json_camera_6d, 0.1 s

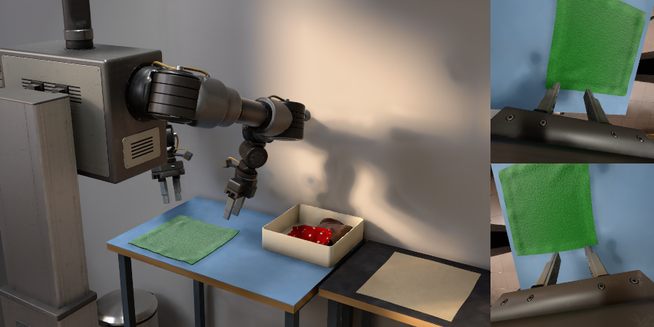R -43 156 1890, -32 89 31, 48 -13 87, 46. L -242 116 2013, 15 99 2, -59 11 -80, 46. Base. Camera 1640, -1 -95 -32
{"right": {"position": [-0.043, 0.156, 1.890], "rotation": [-0.815, -0.428, 0.391, 0.484, -0.131, 0.865], "gripper": 0.046}, "left": {"position": [-0.242, 0.116, 2.013], "rotation": [0.790, -0.103, -0.604, -0.595, 0.108, -0.796], "gripper": 0.046}, "base": [0.000, 0.000, 0.000]}

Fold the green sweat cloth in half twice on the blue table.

{"right": {"position": [-0.076, 0.177, 1.859], "rotation": [-0.835, -0.338, 0.433, 0.514, -0.201, 0.834], "gripper": 0.046}, "left": {"position": [-0.265, 0.140, 1.974], "rotation": [0.818, -0.012, -0.575, -0.562, 0.197, -0.803], "gripper": 0.046}, "base": [0.000, 0.000, 0.000]}
